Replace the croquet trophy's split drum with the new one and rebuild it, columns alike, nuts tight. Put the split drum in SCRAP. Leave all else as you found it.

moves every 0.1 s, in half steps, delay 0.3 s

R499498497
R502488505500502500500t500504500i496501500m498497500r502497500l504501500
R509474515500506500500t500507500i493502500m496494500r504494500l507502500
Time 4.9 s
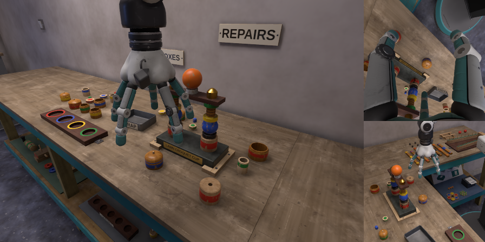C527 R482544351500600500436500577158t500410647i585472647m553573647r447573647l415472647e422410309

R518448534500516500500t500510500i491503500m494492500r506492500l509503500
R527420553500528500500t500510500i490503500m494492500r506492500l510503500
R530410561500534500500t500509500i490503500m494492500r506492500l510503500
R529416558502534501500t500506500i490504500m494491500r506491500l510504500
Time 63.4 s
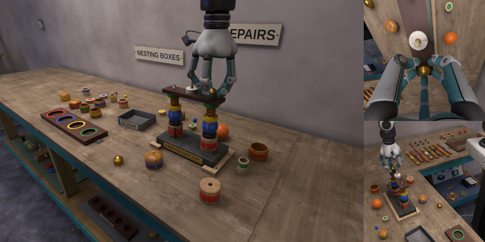C527 R519536380500600500596500472035t500474647i524492647m515521647r485521646l476492646e447418333

R499498497500606500500
R499498497500606500500
R499498497500604500500
R499498497501604498500
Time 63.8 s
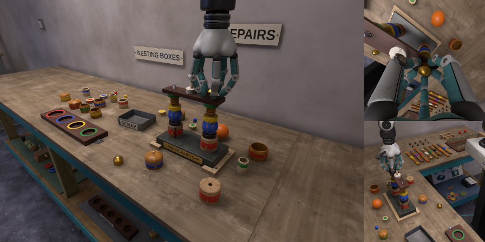C527 R519536380500600500547500412035t500474647i524492647m515521647r485521646l476492646e447418333

R499498497501606498500
R499498497502606501500
R499498497502578501500
R499498497500536500500
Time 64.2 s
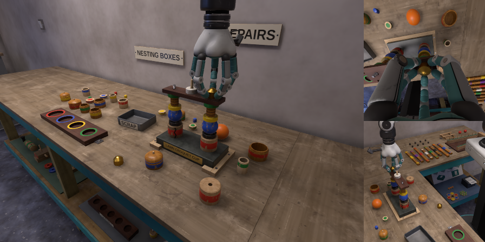C527 R519536380500600500470500405035t500474647i524492647m515521647r485521646l476492646e447418333

hold
hold
hold
hold
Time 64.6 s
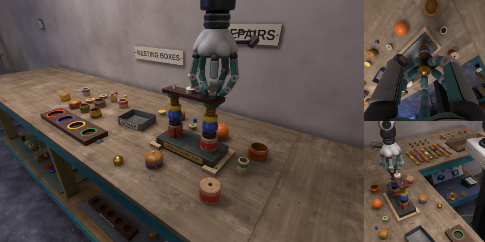C527 R519536380500600500431500428035t500474647i524492647m515521647r485521646l476492646e447418332

hold
R501500498
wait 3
R499498497500498500500t500503500i498501500m499498500r501498500l501501500
R499498497500496500500t500506500i495501500m497496500r503496500l504501500
R499498497500496500500m497496500
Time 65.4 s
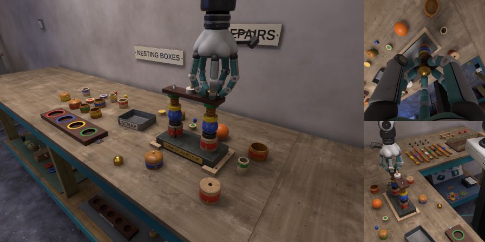C527 R519537380500600500431500428035t500474647i524492647m515521647r485521646l476492646e447418333

R499498497500488500500t500506500i495502500m497495500r503496500l504501500
R499498497500452500500t500506500i495502500m497495500r503496500l504502500
R499498497500416500500t500501500i495502500m498497500r501498500l504502501
R498498499500398500500t500500499i499500499m500499499r500500499l504502500
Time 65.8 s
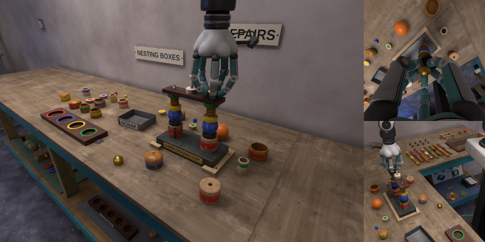C527 R519537380500600500433500425026t500480647i520493647m513518647r488517647l479493646e447418333

R498500499500396500500t500506496i494502496m496494496r505494496l505501497
R499500497500394500500t500511495i488503493m493489493r508490494l510503494
R499498497500394500500t500514494i483504491m490484490r511486491l514505491
R499498497502394501500
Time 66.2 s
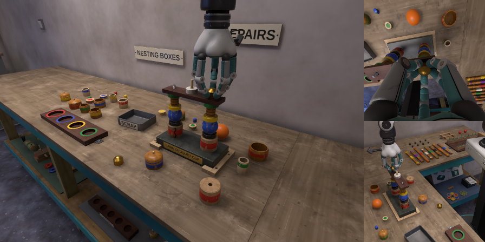C527 R519536380500600500489500401025t500480647i519495648m512517648r487517647l481494648e447418333

R499498497502394501500
R499496497500394500500
R499496497500396500500
R501498498500396500500
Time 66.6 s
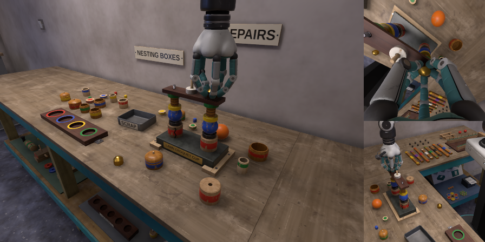C527 R519537380500600500563500423022t500482647i518495646m511516647r488516646l482494646e447418333

R501498498501394498500
R501496498501394498500
R501496498500394500500
R501498498500394500500
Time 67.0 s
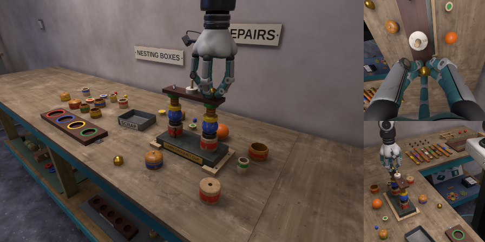C527 R518537380500600500600500490021t500482647i517495646m511516647r488515646l482494646e447418333

R501498498500394500500
R500496500501394498500
R500496500501394498500
R500498500500394500500
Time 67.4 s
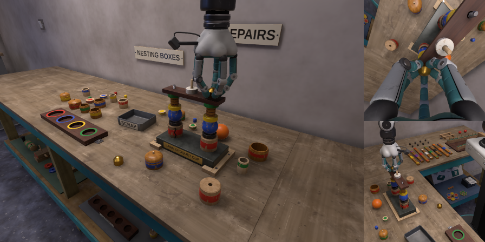C527 R518536380500600500576500565021t500482647i518495647m511516647r488515646l482494646e447418333

R500498500500394500500
R500496500500396500500t500513493m491486492r511488492
R500496500501396498500
R500498500501394498500
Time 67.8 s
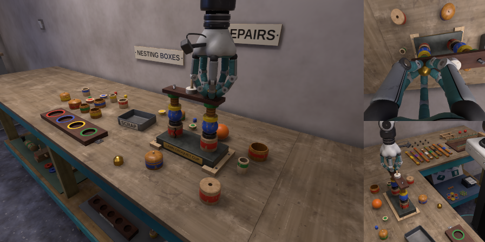C527 R519536380500600500507500600021t500482647i518495647m511516647r488515646l482494646e447418333

R498498499500394500500
R498496499500394500500
R498498499502394501500
R498498499502394501500
